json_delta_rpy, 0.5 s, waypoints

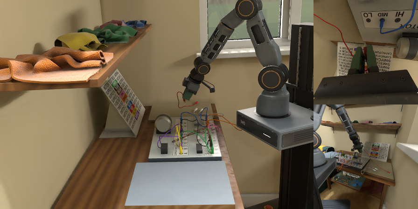R 325 -329 173, 27 -41 -87, 41 87 -28, 10. Base. Camera 1025 1191 676, -32 -90 -31, -93 35 -6

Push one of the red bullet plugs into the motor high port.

{"arm": {"position": {"x": 18.1, "y": 24.1, "z": -9.7}, "rotation": {"roll": 2.5, "pitch": -7.1, "yaw": 0.8}, "grip": 0.00}}
